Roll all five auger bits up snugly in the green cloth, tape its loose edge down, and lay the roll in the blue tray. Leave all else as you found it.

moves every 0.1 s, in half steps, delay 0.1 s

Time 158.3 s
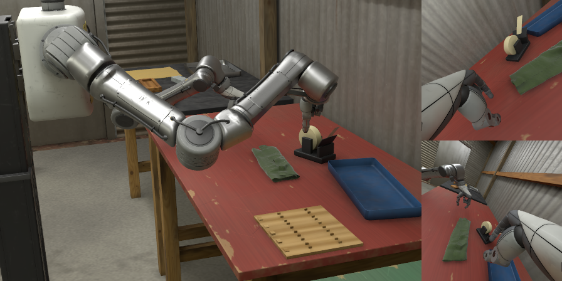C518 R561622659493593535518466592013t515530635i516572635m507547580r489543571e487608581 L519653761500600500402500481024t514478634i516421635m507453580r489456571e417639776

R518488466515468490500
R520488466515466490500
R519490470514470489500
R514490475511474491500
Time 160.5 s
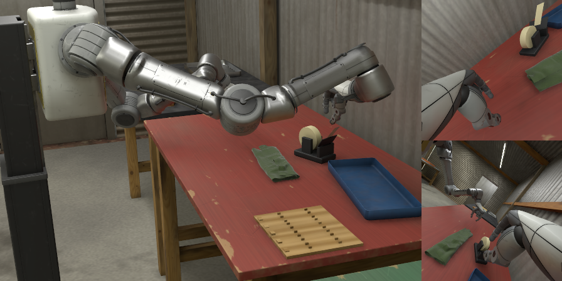C518 R580619670483587547471450582013t515530635i516572635m507547580r489543571e513596602 L520653776500600500404500470024t514478634i516421635m507453580r489456571e417639779

B539489555
B531491544
B519494528
hold
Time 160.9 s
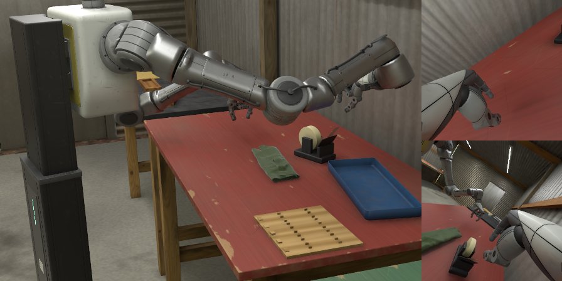C518 R595619700476587543460450577013t515530635i516572635m507547580r489543571e539596623 L520653796499600500410499457024t514478634i516421635m507453580r489456571e416639784

hold
hold
hold
hold
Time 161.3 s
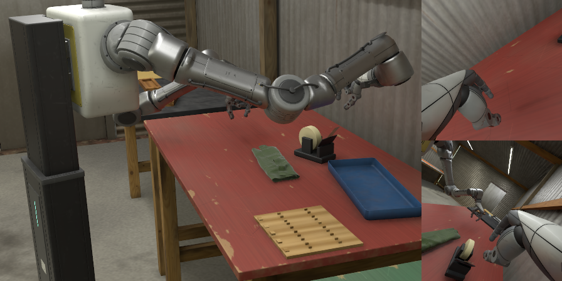C518 R594618701476587544459450576013t515530635i516572635m507547580r489543571e542596626 L518652796500600500410500456024t514478634i516421635m507453580r489456571e416639784

L501502502
hold
hold
hold
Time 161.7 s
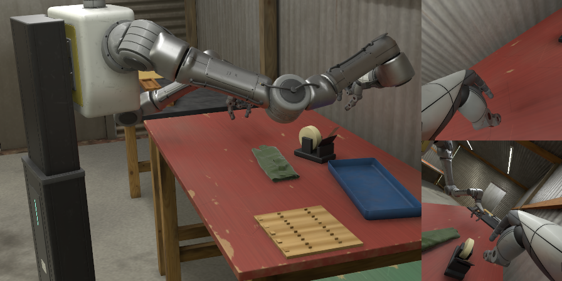C518 R595619702476587543459450576013t515530635i516572635m507547580r489543571e542596626 L519653797500600500410500456024t514478634i516421635m507453580r489456571e416639785

hold
R497518503
R494538505
R494552505
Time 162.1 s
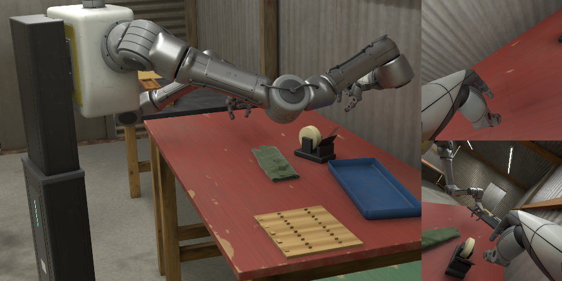C518 R595622702476587543459450576013t515530635i516572635m507547580r489543571e542596627 L519653797500600500410500456024t514478634i516421635m507453580r489456571e416639785

R494554505
R494548505
R495536503501500498500
R495518503
